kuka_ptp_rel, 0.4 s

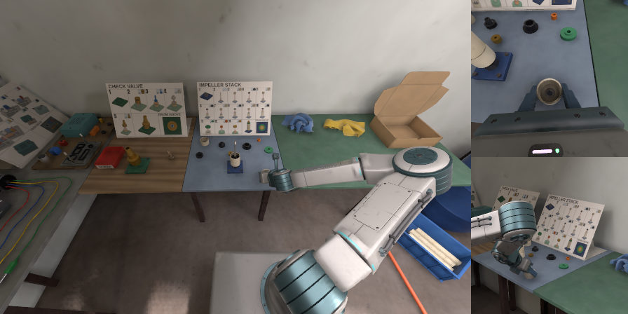R joints 59 70 62 138 30 -51 99, 535 6 822, 68 12 -73, 18 -98 0, 47. Torso joints 515. Camera 3 151 1525, 67 1 -74, 1 -100 0

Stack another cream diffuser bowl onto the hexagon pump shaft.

PTP_REL {A1 0.05, A2 -0.53, A3 0.36, A4 0.15, A5 0.55, A6 0.13, A7 0.05}
GRIP(37.1)
